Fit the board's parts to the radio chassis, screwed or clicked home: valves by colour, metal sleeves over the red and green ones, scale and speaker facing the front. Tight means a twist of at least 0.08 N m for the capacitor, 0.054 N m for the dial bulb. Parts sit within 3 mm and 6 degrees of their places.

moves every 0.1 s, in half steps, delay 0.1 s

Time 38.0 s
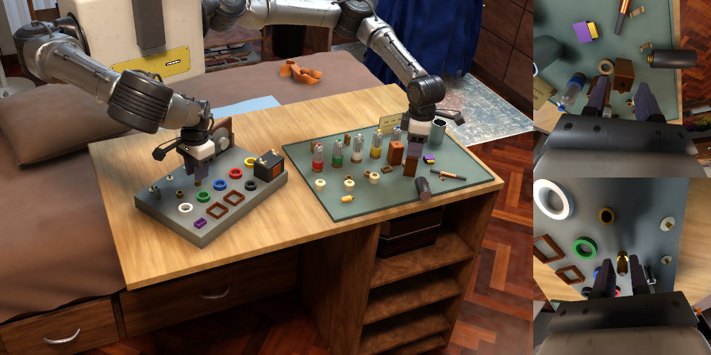C539 R457741554500600499430501571024e441646490 L603738580501600500476500403044e561671647

R500500500500500500500
R500500500500500500476
hold
hold
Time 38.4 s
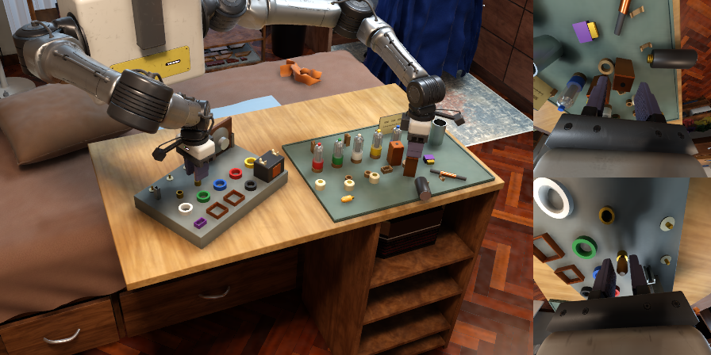C539 R457741554500600500429500571024e441646490 L603738580501600500476500403044e561671647

hold
hold
hold
hold
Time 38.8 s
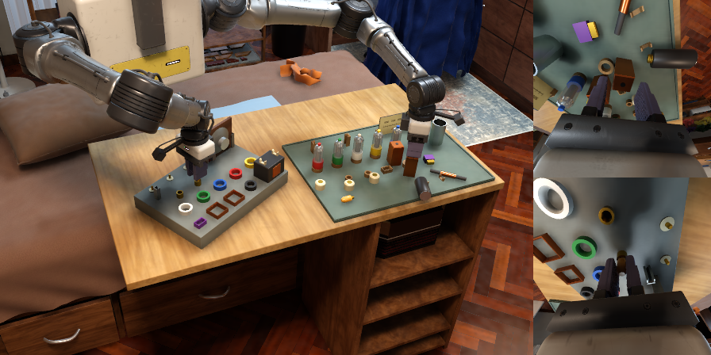C539 R457741554500600500429500571014e441646490 L603738580501600500476500403044e561671647

hold
R500500500500504500500
R500500500500528500500
R500500500500556500500
R500500500500584500500
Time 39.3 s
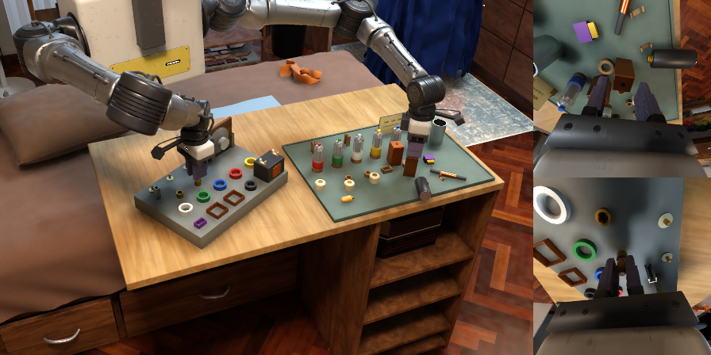C539 R457741554500600500439500579014e441647489 L603738580501600500476500403044e561671647

R500500500500600500500
R500500500500608500500
R500500500500608500500
R500500500500608500500
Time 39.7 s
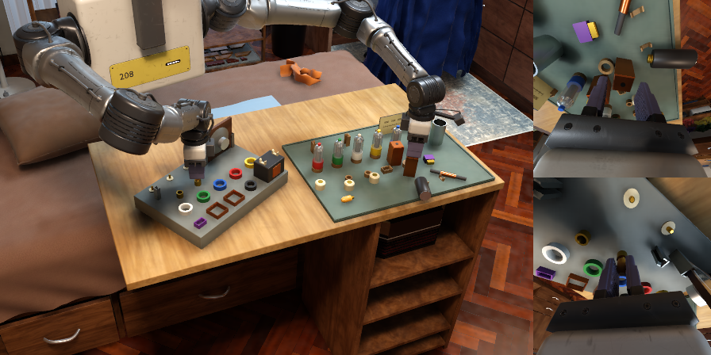C539 R457741554500600500505500600014e437655485 L603738580501600500476500403044e561671647

R500500500500610500500
R500500500500610500500
R500500500500610500500
R500500500500610500500
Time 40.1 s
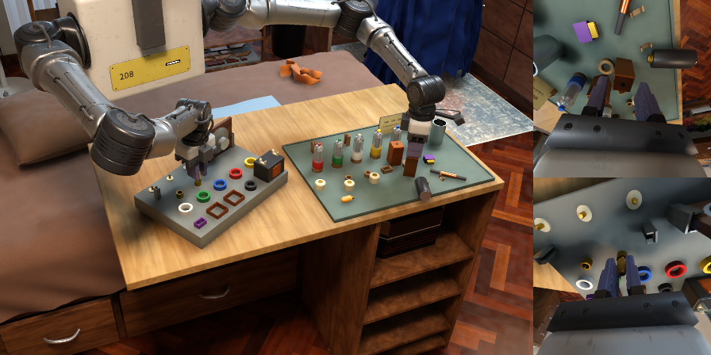C539 R457741554500600500573500568014e432664482 L603738580501600500476500403044e561671647

R500500500500608500500
R500500500500610500500
R500500500500610500500
R500500500500610500500
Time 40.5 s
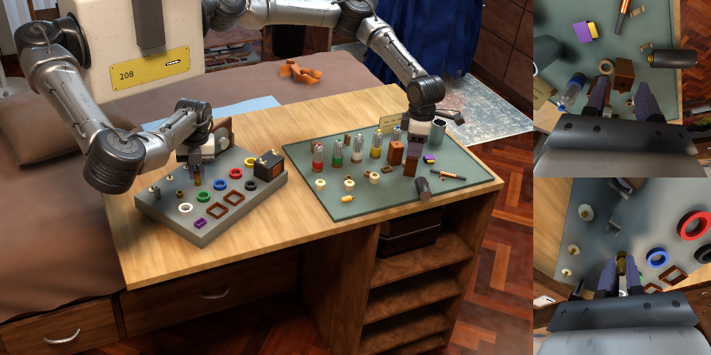C539 R457741554500600500600500497014e427674481 L603738580501600500476500403044e561671647

R500500500500610500500
R500500500500608500500
R500500500500610500500
R500500500500608500500
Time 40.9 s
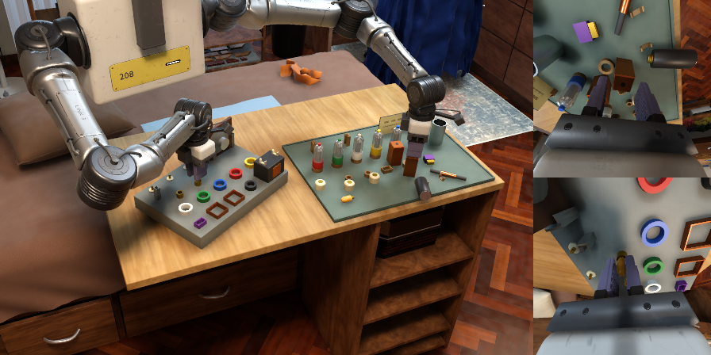C539 R457741554500600500569500428014e422685481 L603738580501600500476500403044e561671647

R500500500500610500500
R500500500500610500500
R500500500500610500500
R500500500500608500500
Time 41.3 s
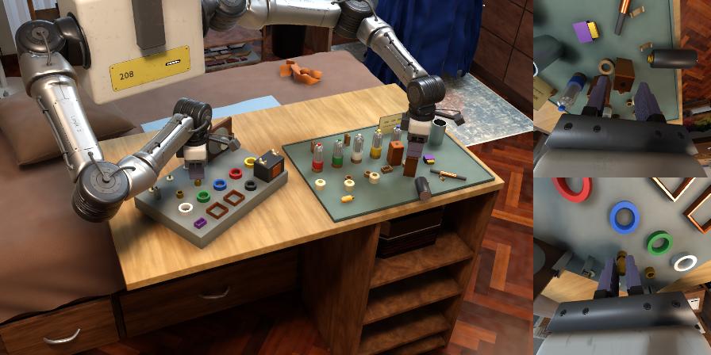C539 R457741554500600500499500400014e416696483 L603738580501600500476500403044e561671647

R500500500500610500500e485532513
R500500500500610500500e493518508
R500500500500608500500e500502502
R500500500500608500500e502496498
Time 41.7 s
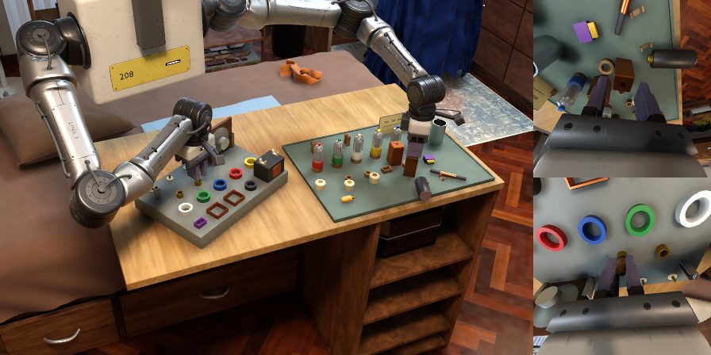C539 R457741554500600500429500430014e413704486 L603738580501600500476500403044e561671647

R500500500500608500500e500502502
R500500500500610500500
R500500500500606500500e479542521
R500500500500588500500
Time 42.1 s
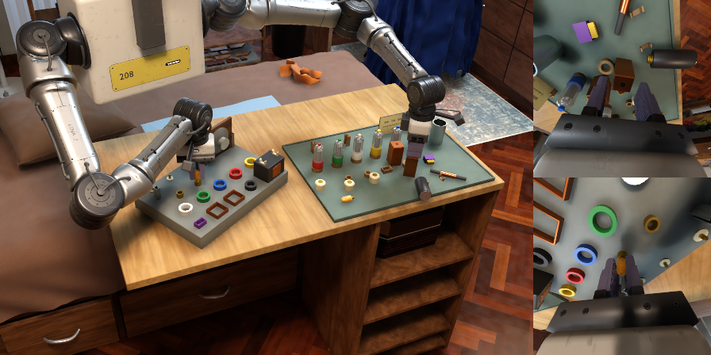C539 R457741554500600500400500500014e412706487 L603738580501600500476500403044e561671647

R500500500500564500510
R500500500500536500500
hold
hold
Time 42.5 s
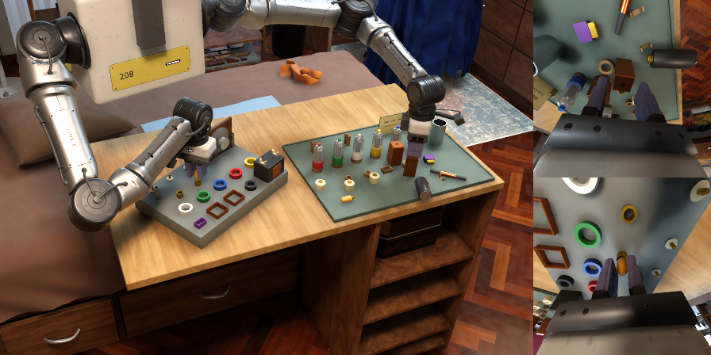C539 R457741554500600500408500538022e408713491 L603738580501600500476500403044e561671647

R500500500500494500500
R500500500500472500500
R500500500500444500500
R500500500500416500500e522454475
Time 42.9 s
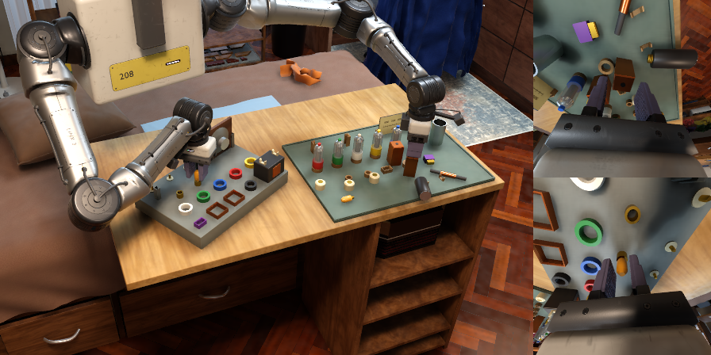C539 R457741554500600500403500526024e409712490 L603738580501600500476500403044e561671647

R500500500500400500500
R500500500500392500500
R500500500500392502500
R500500500500390502500e527446480
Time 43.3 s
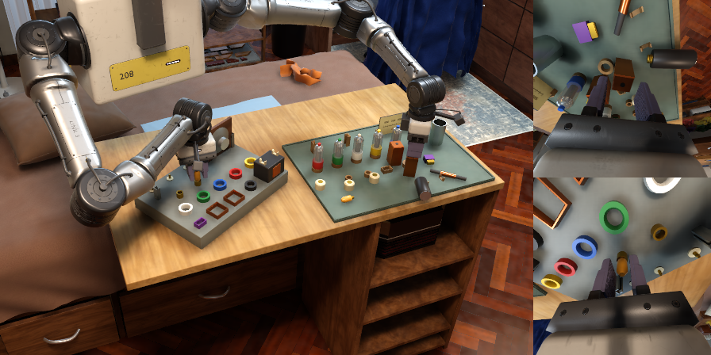C539 R457741554501600499410500457024e413702485 L603738580501600500476500403044e561671647

R502498500502390500500
R500498500502390500500
R500500500500392500500e527444488
R500500500500392500500
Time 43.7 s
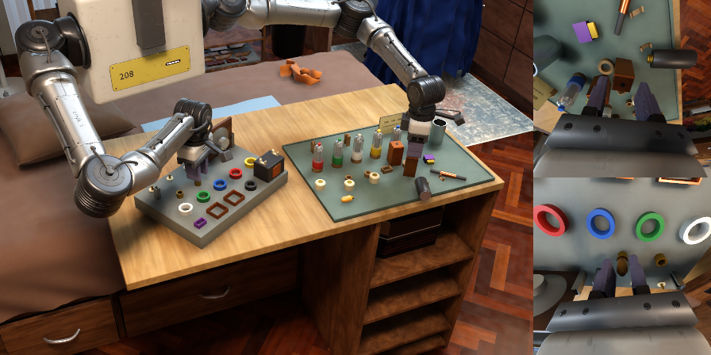C539 R457741554500600500466500406024e419691482 L603738579501600500476500403044e561671647

R500500500500392500500
R500500500500390502500
R500500500500390500500
R502498500500392500500
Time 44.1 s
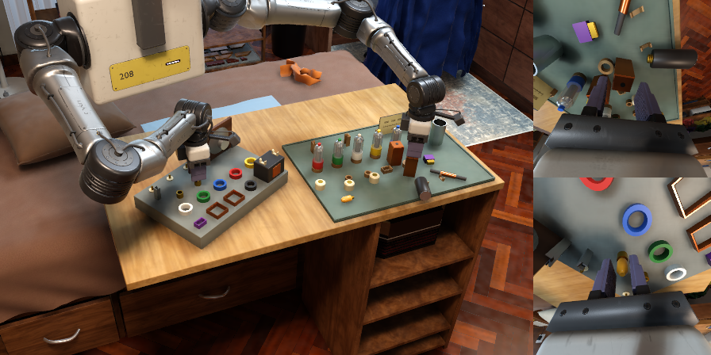C539 R457741554500600500542500409024e424681481 L603738580501600500476500403044e561671647

R500498500500392500500e528444504
R500500500500390500500
R500500500500390500500
R498500500500390500500
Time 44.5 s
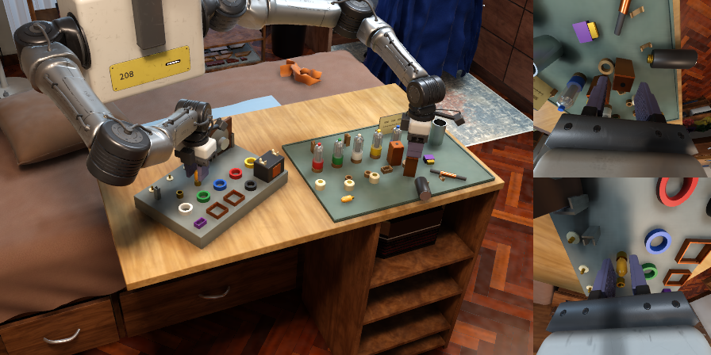C539 R457741554500600500593500464024e429670481 L603738580501600500476500403044e561671647

R500500500500392500500
R500500500500392500500
R500498500500392500500
R500498500500390500500
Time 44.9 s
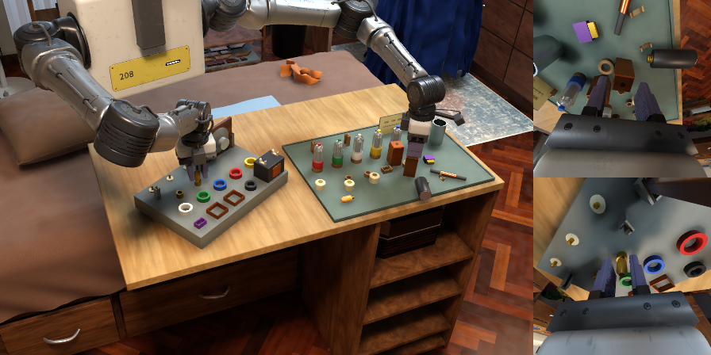C539 R457741554500600500592500540024e434660483 L603738580501600500476500403044e561671647

R500500500500390500500
R500500500500390500500
R500500500500392500500
R500500500500392500500e513478515
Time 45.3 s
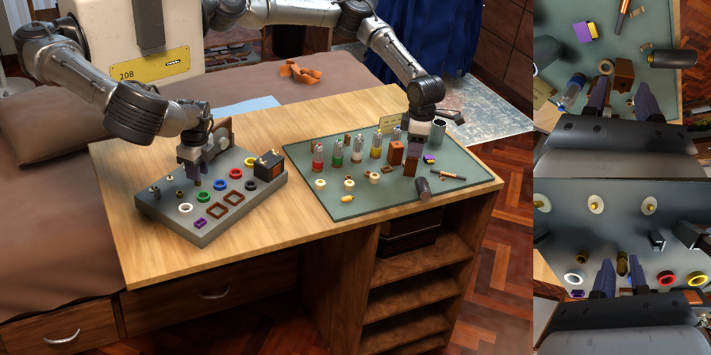C539 R457741554500600500537500593024e439651487 L603738580501600500476500403044e561671647

R500500500500390500500e509486511
R500500498500390500500e500500502
R500498498500394500500e502496506
R500498500500414500500
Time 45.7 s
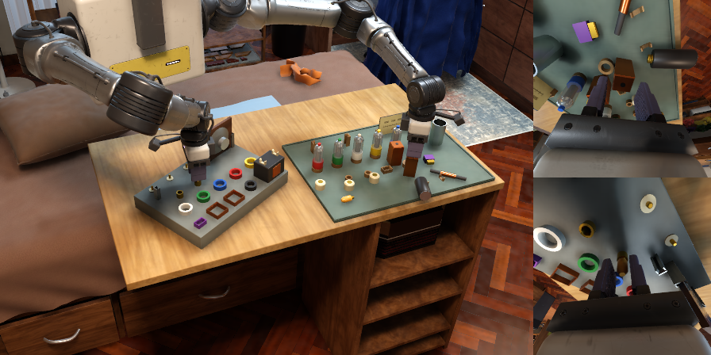C539 R457741554500600500462500592024e441647489 L603738580501600500476500403044e561671647

R500500500500436500500
R500502500500464500500
R500500500
hold
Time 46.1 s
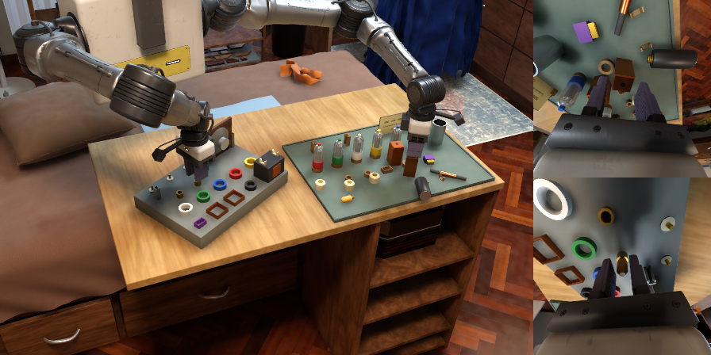C539 R457741554500600500429500571024e443644491 L603738580501600500476500403044e561671647

hold
R500500500500500500476
hold
hold
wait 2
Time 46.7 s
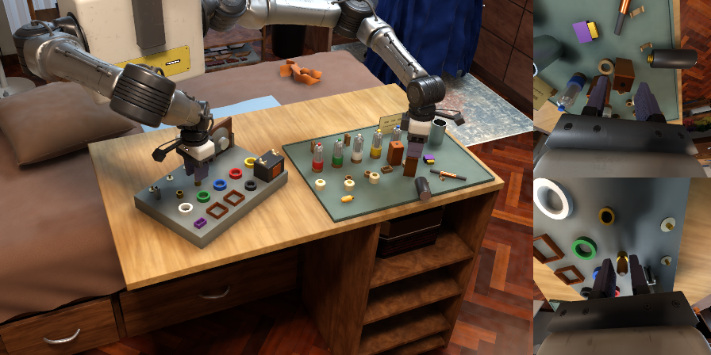C539 R457741554500600500429500571022e443644491 L603738580501600500476500403044e561671647

hold
hold
hold
R500500500500504500500
R500500500500528500500
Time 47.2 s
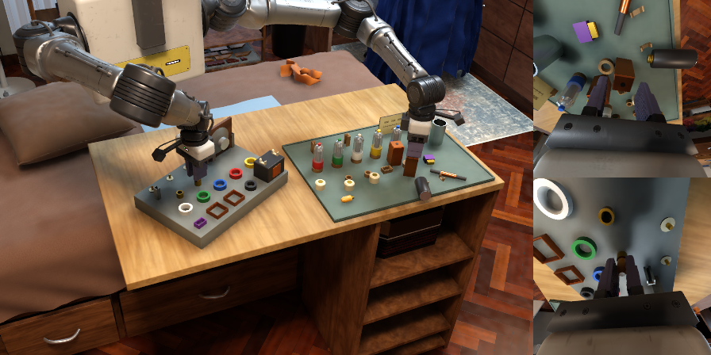C539 R457741554500600500429500571014e443644491 L603738580501600500476500403044e561671647

R500500500500556500500
R500500500500584500500
R500500500500600500500
R500500500500608500500
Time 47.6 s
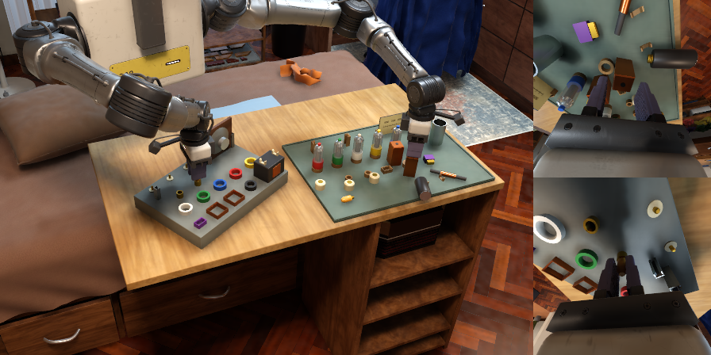C539 R457741554500600500467500594014e441648489 L603738580501600500476500403044e561671647

R502500500500608500500
R502500500500610500500
R500500500500610500500
R500500500500610500500
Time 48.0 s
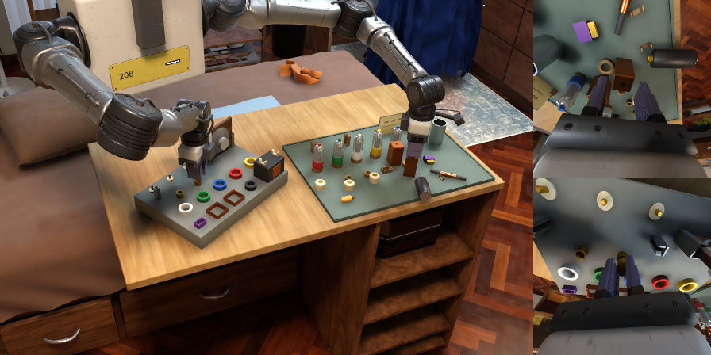C539 R457741554500600500542500591014e436658484 L603738580501600500476500403044e561671647

R500500500500610500500
R500500500500610500500
R500500500500608500500
R500500500500608500500
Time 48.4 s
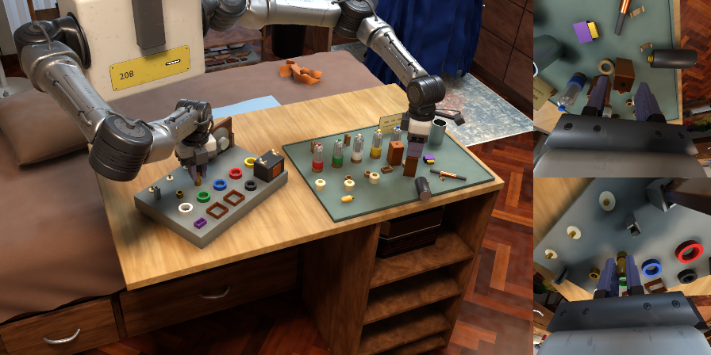C539 R457741554500600500594500535014e431667482 L603738580501600500476500403044e561671647

R500500500500610500500
R500500500500610500500
R500500500500610500500
R500500500500608500500
